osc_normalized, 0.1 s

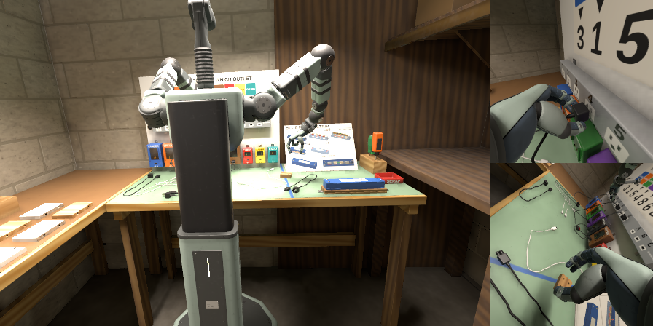R 333 -380 173, 0 0 -100, 42 91 0, 38, tips 13 14 104, 20 65 105, 5 65 105, -8 34 55. L 591 246 289, 72 4 -69, 2 -100 -4, 26, tips 10 -19 104, 19 -58 106, 5 -57 105, -8 -36 47. Base. Camera -906 -188 447, 97 5 -25, 4 -100 -5

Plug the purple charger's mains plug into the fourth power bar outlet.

[-0.004, 0.001, 0.002, 0.000, 0.000, 0.000, 0.04, 0.000, 0.000, 0.000, 0.000, 0.000, 0.000, 0.000, 0.000, 0.000, 0.000, 0.000, 0.000, -0.036, -0.005, -0.010, -0.020, -0.015, -0.015, 0.23, 0.000, -0.009, 0.000, 0.000, 0.000, 0.000, 0.000, 0.000, 0.000, 0.000, 0.000, 0.000, 0.000, 0.000, 0.000]
